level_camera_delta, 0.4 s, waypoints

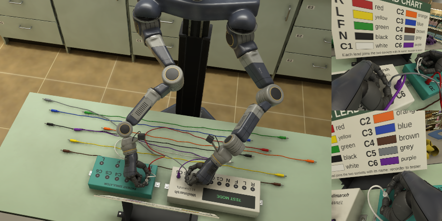R -66 1362 666, 65 68 -33, -43 -3 -90, 1, tips 18 35 107, 19 57 108, 6 45 63, -10 43 55, -22 42 51. L 95 1352 689, -71 68 17, 24 2 97, 1, tips 18 -35 106, 19 -57 108, 7 -45 63, -10 -43 56, -22 -42 51. Base. Camera 1427, 1 80 61, 100 -1 0

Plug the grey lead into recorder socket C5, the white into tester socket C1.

R499503500500500500499t503520487i504482487m500500500r500499500l500500500 L499504500500500500499t502480488i504517488m500500500r500500500l500500500 B500500500
